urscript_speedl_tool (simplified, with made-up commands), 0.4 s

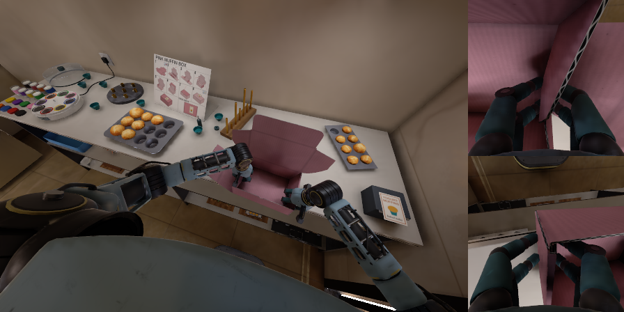R 243 655 225, -11 97 23, -91 -20 37, 22, tips 19 -18 130, 19 20 130, -19 18 130, -19 -17 130. L 41 668 353, 6 99 15, -93 0 38, 0, tips 18 2 130, 19 -10 130, -19 -4 129, -19 8 129. Base. Head 18 55. Camera 693, 0 82 57, 100 0 0

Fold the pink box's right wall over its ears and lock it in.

right: speedl(in_tool([0.003, -0.009, -0.002, -0.05, 0.00, 0.01]), a=5)
right: rq_move(255)
right: set_thumb([0.000, 0.032, -0.014])
right: set_index([0.000, -0.038, -0.020])
right: set_middle([0.000, -0.030, -0.014])
right: set_ring([0.000, 0.044, -0.024])
left: speedl(in_tool([-0.001, 0.000, 0.000, 0.00, 0.00, 0.00]), a=5)
left: rq_move(255)
left: set_thumb([0.000, 0.000, 0.000])
left: set_index([0.000, 0.000, 0.000])
left: set_middle([0.000, 0.000, 0.000])
left: set_ring([0.000, 0.000, 0.000])
set_base([0.000, 0.000, 0.000])
set_head([0.00, 0.00])
